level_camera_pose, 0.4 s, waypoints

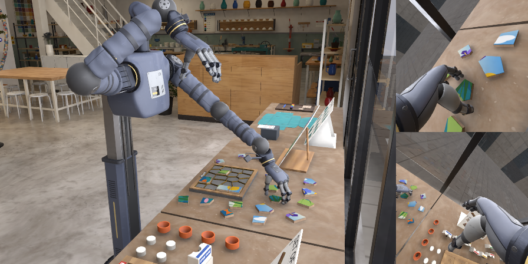R 3 139 1019, 0 100 0, 91 0 -41, 96, tips 15 -12 123, 21 106 124, 4 106 125, -13 107 122, -28 104 102. L 315 677 1265, 0 100 0, -63 0 77, 79, tips 15 0 125, 24 -93 125, 6 -94 126, -10 -40 66, -22 -39 60. Camera 696, 0 29 96, 100 1 0
R501535505500600500591500459096t500500500i500500500m500500500r500500500l500500500 L579669566500600500437500577079t500500500i500500500m500500500r500500500l500500500

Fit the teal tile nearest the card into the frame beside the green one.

L579670566500600500437500577078l501500499
